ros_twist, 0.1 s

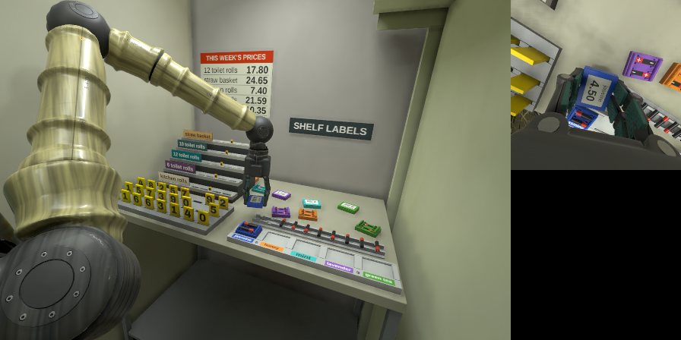R 485 -574 918, 0 0 -100, -39 -92 0, 51. Camera -212 -368 1249, 92 -26 -30, -26 -96 4

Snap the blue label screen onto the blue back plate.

twist: {linear: {x: -0.050, y: 0.028, z: -0.002}, angular: {x: 0.00, y: 0.00, z: 0.76}}
gripper: {position: 0.041}
